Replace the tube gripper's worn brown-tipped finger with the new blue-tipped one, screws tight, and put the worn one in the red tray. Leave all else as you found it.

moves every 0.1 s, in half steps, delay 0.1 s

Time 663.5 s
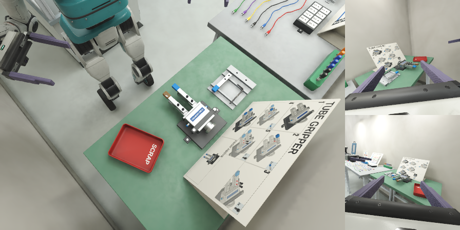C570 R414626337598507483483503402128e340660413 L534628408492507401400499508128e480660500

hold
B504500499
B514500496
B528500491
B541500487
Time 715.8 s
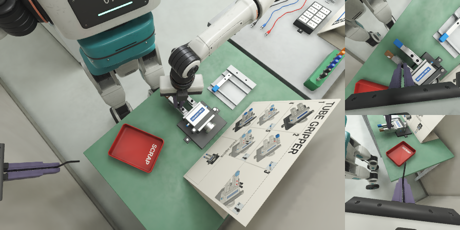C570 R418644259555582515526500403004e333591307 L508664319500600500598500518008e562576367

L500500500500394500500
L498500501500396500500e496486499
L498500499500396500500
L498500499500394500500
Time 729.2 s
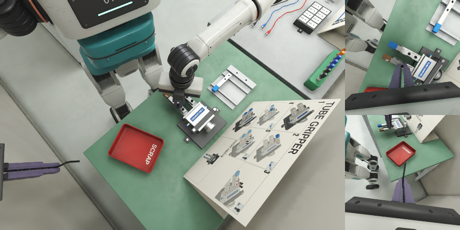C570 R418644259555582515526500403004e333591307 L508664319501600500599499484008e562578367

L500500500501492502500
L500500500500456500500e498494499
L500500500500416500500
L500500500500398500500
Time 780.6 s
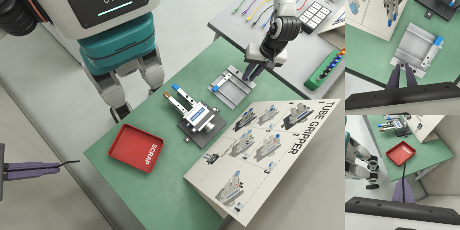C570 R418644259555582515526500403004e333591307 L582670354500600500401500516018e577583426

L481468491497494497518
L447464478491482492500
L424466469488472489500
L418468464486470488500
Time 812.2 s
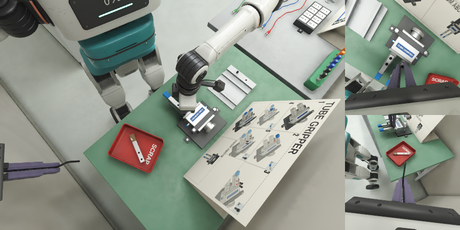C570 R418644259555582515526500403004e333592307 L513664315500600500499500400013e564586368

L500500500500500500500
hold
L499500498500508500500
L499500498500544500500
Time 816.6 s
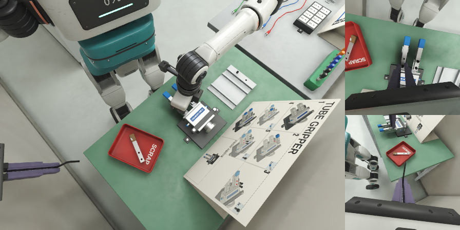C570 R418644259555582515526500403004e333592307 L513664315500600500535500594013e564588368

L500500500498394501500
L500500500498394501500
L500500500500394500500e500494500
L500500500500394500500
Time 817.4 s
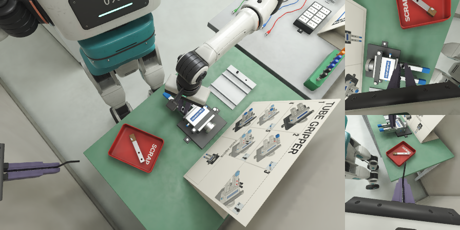C570 R418644259555582515526500403004e333592307 L513664315500600500405500532013e564588368

L500500500500396500500
L500500500500394500500
L500500500500394500500e501490502
L500500500500394500500
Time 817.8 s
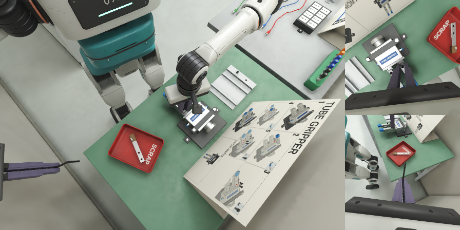C570 R418644259555582515526500403004e333592307 L513664315500600500411500454013e564588368

L500498500499394498500
L500500500499394498500
L500500500500402500500
L500500500500440500500
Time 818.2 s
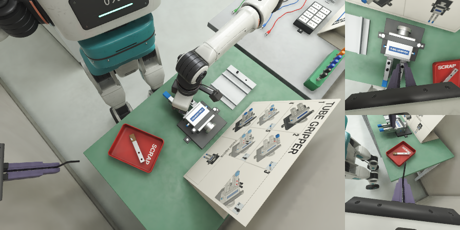C570 R418644259555582515526500403004e333592307 L513664315500600500472500404013e564586368

L500500500500478500500
hold
hold
L500500500500502500487
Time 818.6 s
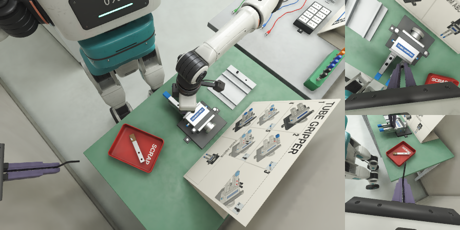C570 R418644259555582515526500403004e333592307 L513664315500600500500500400013e564587368

hold
hold
hold
hold
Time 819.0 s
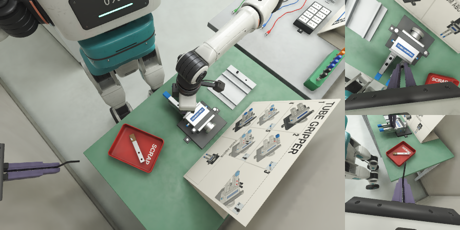C570 R418644259555582515526500403004e333592307 L513664315500600500499500400013e564587368

hold
L499500498500508500500
L499500498500544500500
L499500498500584500500
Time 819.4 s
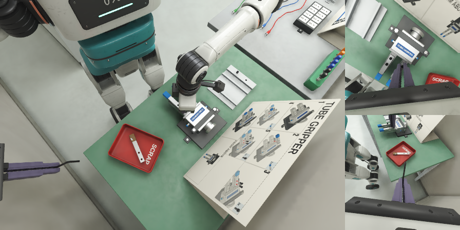C570 R418644259555582515526500403004e333592307 L513664315500600500496500400008e564587368

L500500500500602500500
L500500500500606500500e500500500
L500500500500606500500
L500500500500606500500
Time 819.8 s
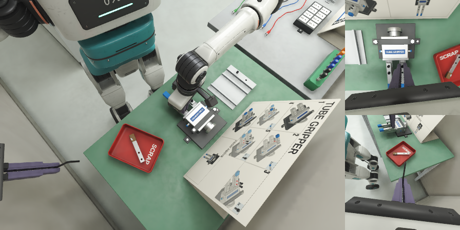C570 R418644259555582515526500403004e333592307 L513664315500600500432501427008e564587368

L500500500500606500500
L500500500501606502500
L500500500500604500500e500500500
L500500500500604500500
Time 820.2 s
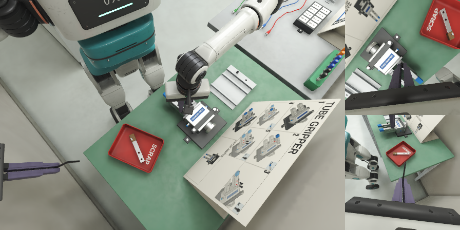C570 R418644259555582515526500403004e333592307 L513664315500600500400500499008e564588368

L500500500500606500500
L500500500500606500500
L500500500500606500500
L500500500500606500500e498494499
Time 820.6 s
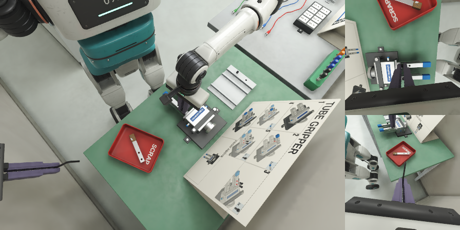C570 R418644259555582515526500403004e333592307 L513664315500600500429500571008e565589369

L500500500502606499500
L500500500502606499500
L502500499500606500500
L502500499500606500500
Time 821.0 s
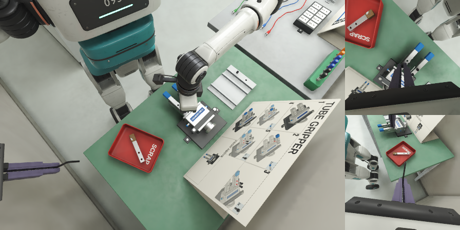C570 R418644259555582515526500403004e333593307 L513664315500600500502500600008e564588368

L502500499500604500500
L501500498500604500500
L499500498500606500500e500494500
L499500498500606500500
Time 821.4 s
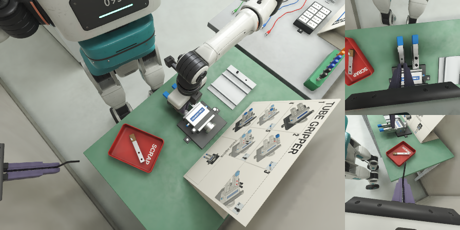C570 R418644259555582515526500403004e333593307 L513664315500600500573500568008e565590369

L499500498500606500500
L499500498500606500500
L499500498498606501500
L499500498498598501510
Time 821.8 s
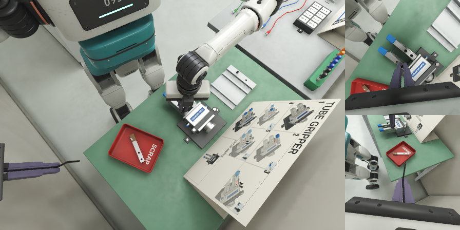C570 R418644259555582515526500403004e333593307 L513664315500600501600500494008e564589368

L499500498500560500505
L499500498500522500500
L500500500
hold
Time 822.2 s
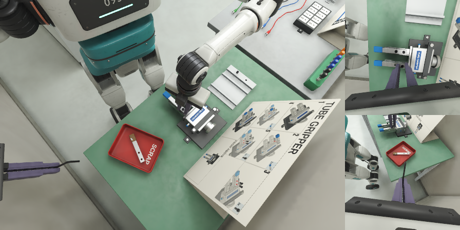C570 R418644259555582515526500403004e333593307 L513664315500600501586500449018e564590368

hold
L500500500500492500500
L500500500500454500500e500492500
L500500500500414500500
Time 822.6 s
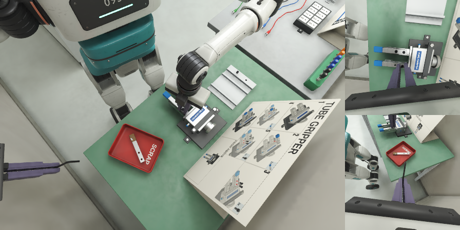C570 R418644259555582515526500403004e333593307 L513664315500600500587500450013e565590369

L500500500499398498500
L500502500500396500500
L500500500500394500500
L500500500500394500500
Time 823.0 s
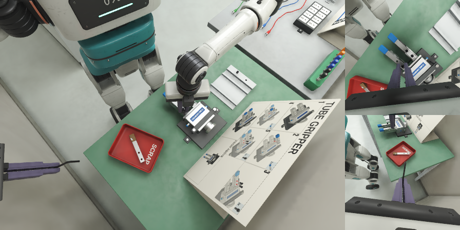C570 R418644259555582515526500403004e333592307 L513664315500600500598500519013e564589368

L500500500500394500500e500496500
L500500500500394500500
L500500500500394500500
L500500500500394500500
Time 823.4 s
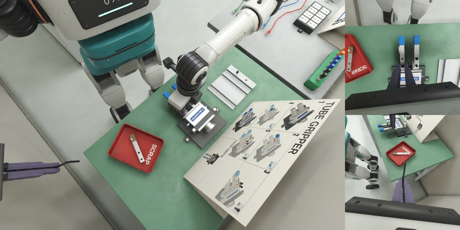C570 R418644259555582515526500403004e333592307 L513664315500600500554500584013e564589368

L500500500498394501500e501494502
L500500500498394501500
L500498500500396500500
L500500500500396500500
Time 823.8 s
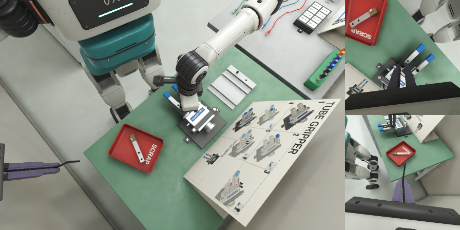C570 R418644259555582515526500403004e333592307 L513664315500600500476500597013e564588369

L500502500500394500500
L501500502500394500500
L500500500500394500500e500494500
L500500500500394500500
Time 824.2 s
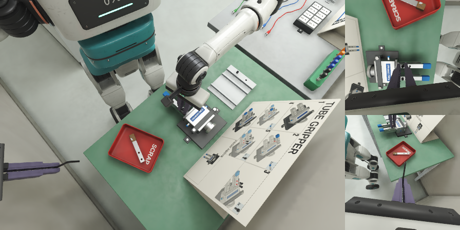C570 R418644259555582515526500403004e333592307 L513664315500600500414500550013e564589368

L500500500500394500500
L498500501500394500500
L500500500500394500500
L500500500500396500500e501490502
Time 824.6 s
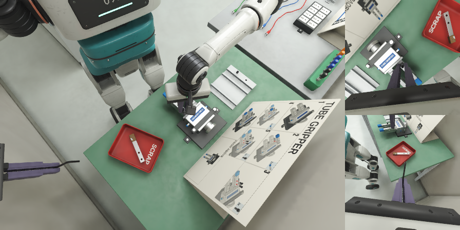C570 R418644259555582515526500403004e333592307 L513664315500600500404500472013e564588368

L500500500500396500500
L500498500499394498500
L500500500499394498500
L500500500500402500500
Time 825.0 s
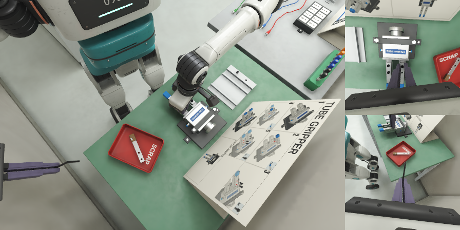C570 R418644259555582515526500403004e333592307 L513664315500600500453500412013e564587368

L500500500500440500500
L500500500500478500500
hold
hold
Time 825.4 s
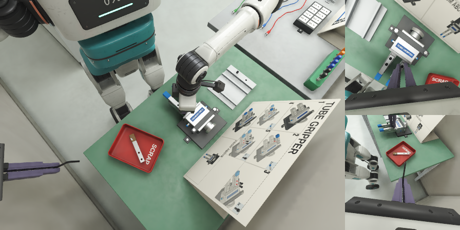C570 R418644259555582515526500403004e333592307 L513664315500600500499500400013e564587368

L500500500500502500487
hold
hold
hold
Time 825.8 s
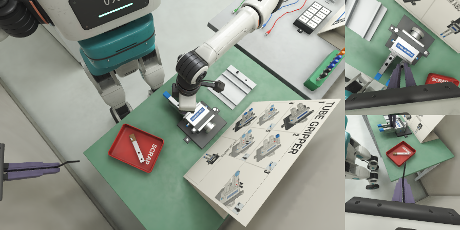C570 R418644259555582515526500403004e333592307 L513664315500600500499500400013e564587368

hold
hold
hold
hold
L500500500500506500500
